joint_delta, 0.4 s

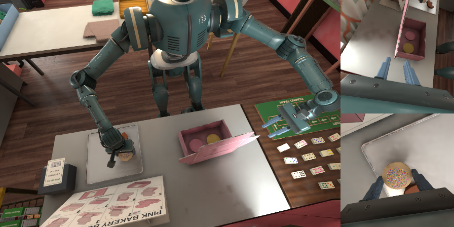R joints 43 61 -51 89 69 -85 31, 458 -401 51, 1 0 -100, -17 -99 0, 74. L joints 77 44 -70 64 115 -82 -72, 576 221 220, 2 -65 -76, -100 -2 -1, 35. Torso joints 367. Base. Camera 729 -234 831, -48 12 -87, 26 97 -1

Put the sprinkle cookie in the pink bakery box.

R565435501571492392576497 L500500500501500500500500 B500500500
